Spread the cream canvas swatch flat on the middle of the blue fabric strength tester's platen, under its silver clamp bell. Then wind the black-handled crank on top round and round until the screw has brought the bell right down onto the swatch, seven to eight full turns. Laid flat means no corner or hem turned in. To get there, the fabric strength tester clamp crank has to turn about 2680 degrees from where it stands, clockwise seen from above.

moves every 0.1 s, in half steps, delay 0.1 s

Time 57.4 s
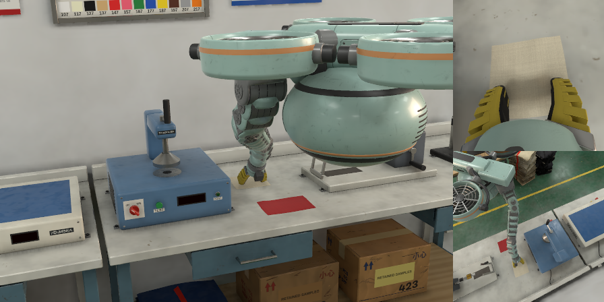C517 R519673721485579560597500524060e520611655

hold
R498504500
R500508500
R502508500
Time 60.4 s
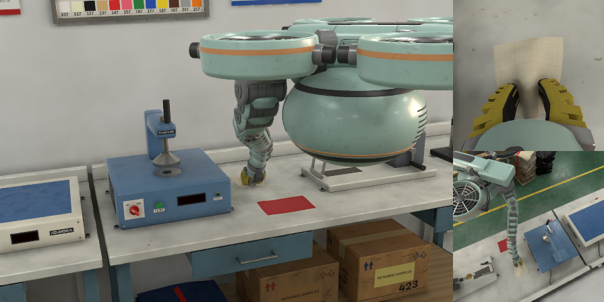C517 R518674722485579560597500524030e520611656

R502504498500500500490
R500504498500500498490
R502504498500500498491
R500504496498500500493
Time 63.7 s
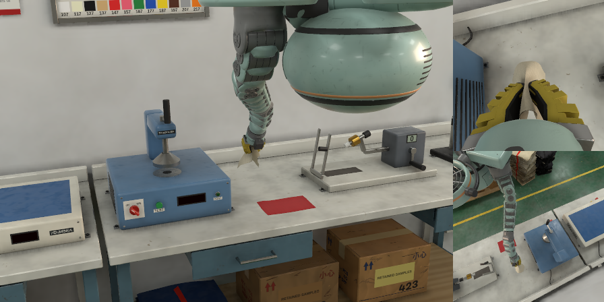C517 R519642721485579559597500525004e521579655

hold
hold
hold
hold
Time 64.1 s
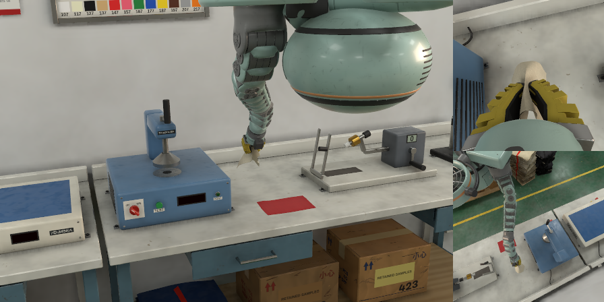C517 R519642721485579559597500525004e521579655

R489482493502496500500
R476460487502490500500
R461440481502484500500
R455428481502482502500
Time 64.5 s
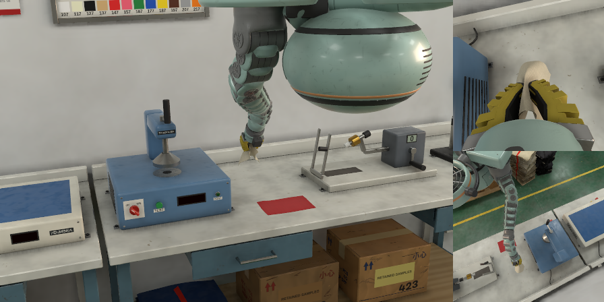C517 R516638720483579560596500528004e520580651

R449422476502480502500
R448418474502478502500
R446422472500476502500
R442432471500476500500
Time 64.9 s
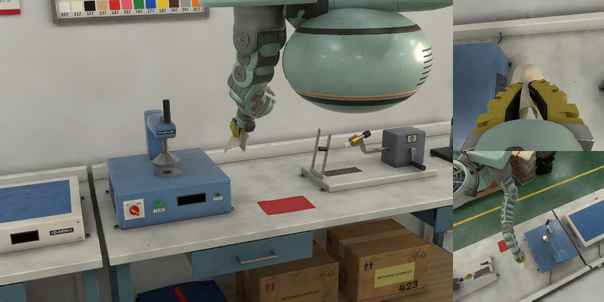C517 R506621715474577558591499542004e524577644

R434450468502474502500
R423474461500472502500
R416492458500470502500
R408498457502468504500
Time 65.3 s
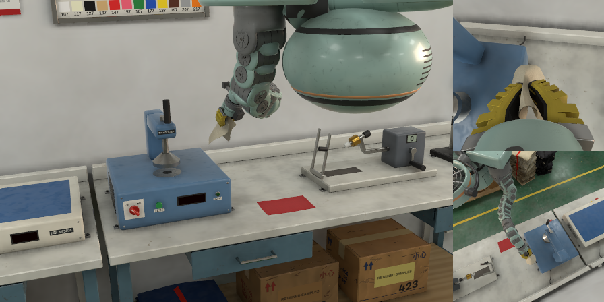C517 R491610708463576553582499558004e526573643

R410500457502468504500
R410500457500468502500
R418506456500472502500
R436518453502476502500
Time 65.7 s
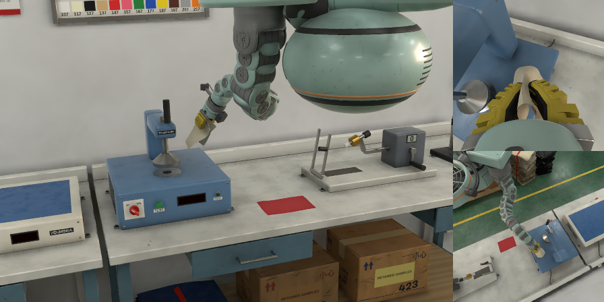C517 R472610699450575544566500575004e520575642

R472544451502484502500e497546476
R504566451e518556464
R527578454e531552458
R535582457498498500500e533546458
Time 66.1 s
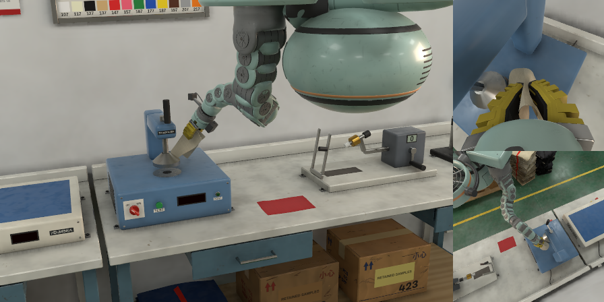C517 R464618688445574539556499583004e519583637

R528578468
R516568482
R507556491
R501538496
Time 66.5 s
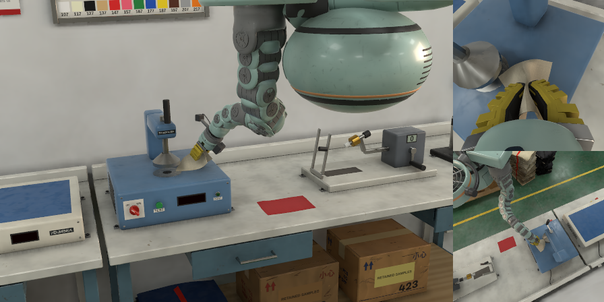C517 R470635681444574538556500583004e523591629

R498518500
hold
hold
hold
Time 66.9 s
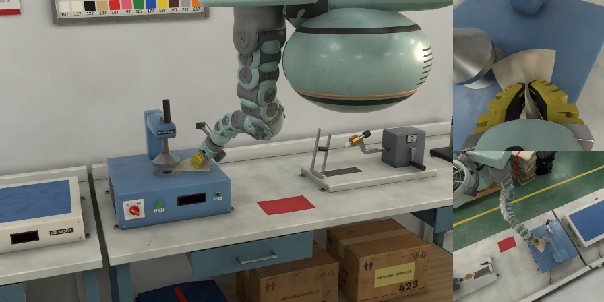C517 R470640681445574538556500583004e522594629

hold
R498504500
R498508500
R500510500
R500500500
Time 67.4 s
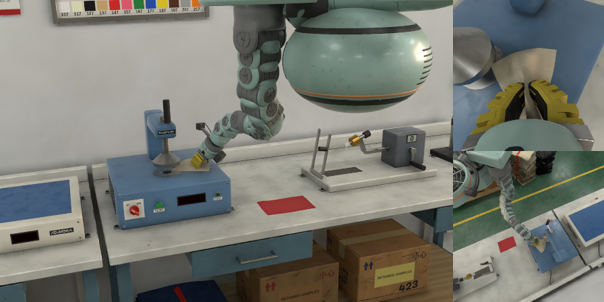C517 R470641681445574538556500583004e522594629

R502500498
hold
hold
hold
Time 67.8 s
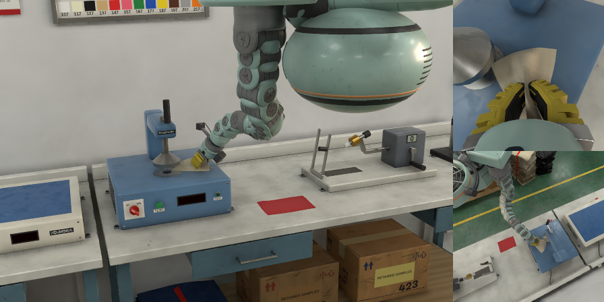C517 R470641681445574538556500583004e522594629

hold
R500502500
R500504500500500500540
R500504498500500500540
R502504498500500500540
R502504498500500500540
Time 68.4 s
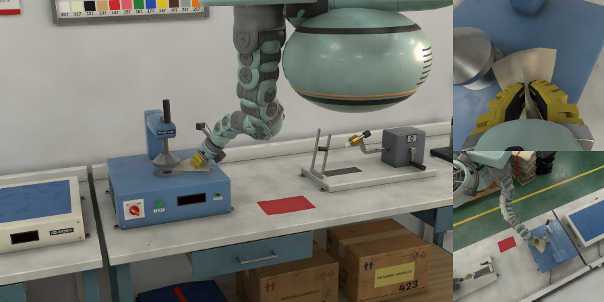C517 R470641681444574538556500583004e522594628

R500504498500500500540
R500504498500500498540
R500502500500500498533
hold
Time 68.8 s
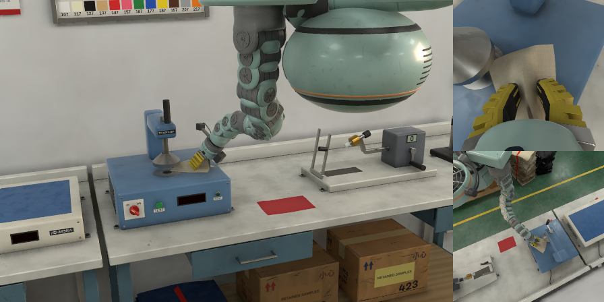C517 R470641681445574538556500583032e522594628

hold
R500502498
R500500498
R500490500
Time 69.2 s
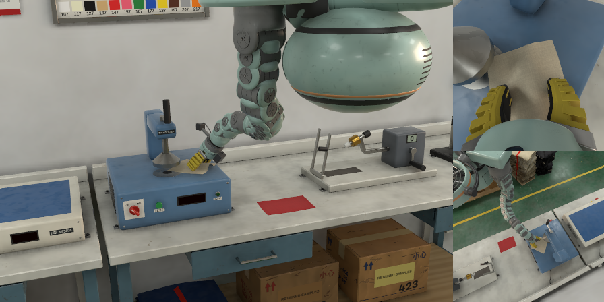C517 R470641681445574538556500583054e522594629

R502478500
R506470499
R509470495
R508480497
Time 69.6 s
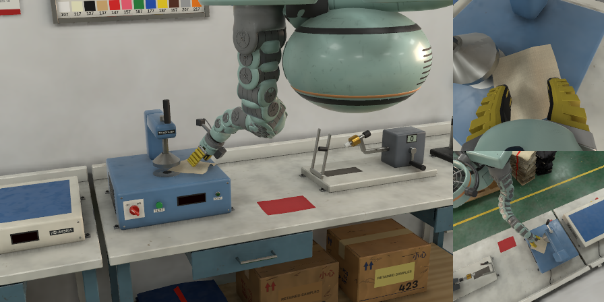C517 R471636680445574538556499583054e523592629

hold
hold
hold
R512502497500500500462
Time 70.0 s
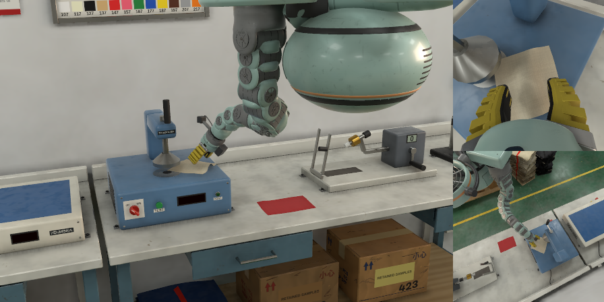C517 R471635680445574538556500583054e525591629

R521502493
R527502493
R523502493
R514502496
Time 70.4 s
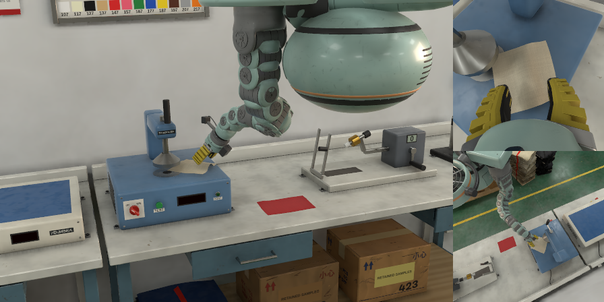C517 R476635679445574538556500583053e528591627

R504504500
R498514500
R498528500
R500528500
